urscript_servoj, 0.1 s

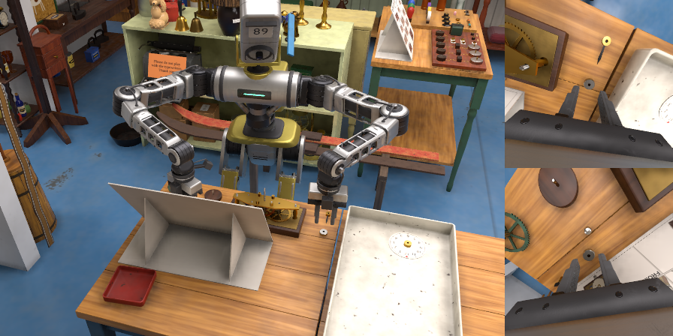R joints 99 35 -107 95 -83 78 -89, 467 -148 47, 0 1 -100, 54 84 0, 36. L joints 97 56 -101 97 94 -85 43, 463 284 63, 0 0 -100, -3 100 0, 36. Torso joints 304. Base. Camera 1556 278 1049, -79 -16 -59, -19 98 0
servoj([1.7321, 0.6161, -1.8632, 1.6607, -1.4499, 1.3591, -1.5611]) # right
rq_move(172) # right
servoj([1.6991, 0.9698, -1.7608, 1.6940, 1.6355, -1.4812, 0.7486]) # left
rq_move(172) # left
set_torso([0.304])
set_base([0.000, 0.000, 0.0000])

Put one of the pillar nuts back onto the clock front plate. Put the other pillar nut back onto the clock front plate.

servoj([1.6669, 0.9688, -1.7698, 1.6908, 1.6133, -1.4497, 0.7873]) # left
